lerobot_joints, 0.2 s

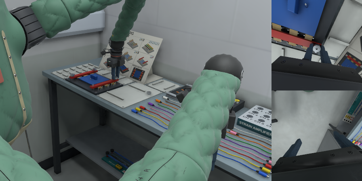R joints 82 30 -79 107 -95 98 -104, 721 -6 1073, 0 0 -100, 0 100 0, 110. L joints 121 44 117 97 -114 -42 -151, 236 948 871, 0 0 -100, 45 89 0, 25. Torso joints 724. Base. Camera 636 -672 1500, -15 91 -39, 98 19 5
{"right_j1.pos": 82.4, "right_j2.pos": 30.0, "right_j3.pos": -79.2, "right_j4.pos": 106.7, "right_j5.pos": -94.7, "right_j6.pos": 98.2, "right_j7.pos": -104.2, "right_grip.pos": 100, "left_j1.pos": 121.1, "left_j2.pos": 43.9, "left_j3.pos": 116.8, "left_j4.pos": 97.3, "left_j5.pos": -114.2, "left_j6.pos": -41.7, "left_j7.pos": -151.5, "left_grip.pos": 22, "t1.pos": 723.7, "forward.pos": 0.0, "left.pos": 0.0, "turn_left.pos": 0.0}

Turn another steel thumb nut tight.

{"right_j1.pos": 82.3, "right_j2.pos": 30.0, "right_j3.pos": -79.2, "right_j4.pos": 106.7, "right_j5.pos": -94.7, "right_j6.pos": 98.2, "right_j7.pos": -104.3, "right_grip.pos": 100, "left_j1.pos": 122.4, "left_j2.pos": 44.3, "left_j3.pos": 116.8, "left_j4.pos": 97.4, "left_j5.pos": -115.5, "left_j6.pos": -40.9, "left_j7.pos": -159.0, "left_grip.pos": 27, "t1.pos": 723.6, "forward.pos": 0.0, "left.pos": 0.0, "turn_left.pos": 0.0}
